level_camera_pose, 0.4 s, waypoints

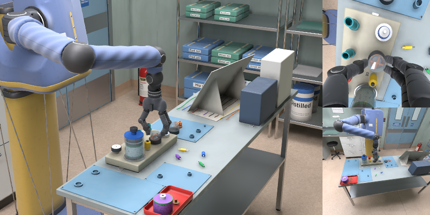R -32 996 2125, 0 100 0, 94 0 -34, 39, tips 0 -31 176, 15 30 178, -15 30 178. Base. Camera 1052, 0 38 92, 100 0 0
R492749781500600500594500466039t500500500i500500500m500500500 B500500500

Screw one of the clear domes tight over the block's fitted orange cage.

R492749781500600500599500486044t500497500i500504500m500503500
